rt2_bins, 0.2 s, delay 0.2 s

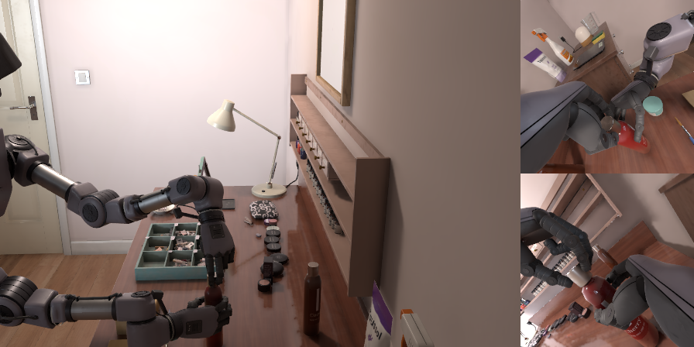R 710 57 138, -2 99 -17, 100 2 0, 39, tips 15 20 124, 23 74 125, 5 75 125, -13 75 121, -33 69 109. L 710 55 210, 0 0 -100, -52 85 0, 26, tips 15 -25 124, 22 -66 126, 5 -66 125, -12 -43 56, -28 -40 51. Base. Camera 1096 -1046 882, -22 92 -32, 97 23 0

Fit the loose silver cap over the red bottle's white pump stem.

0 128 128 128 128 128 128 191 128 128 128 128 128 128 128 128 128 128 128 128 128 128 128 128 128 128 128 128 128 152 128 127 128 128 128 128 128 129 129 128 128 130 127 128 130 128 128 128
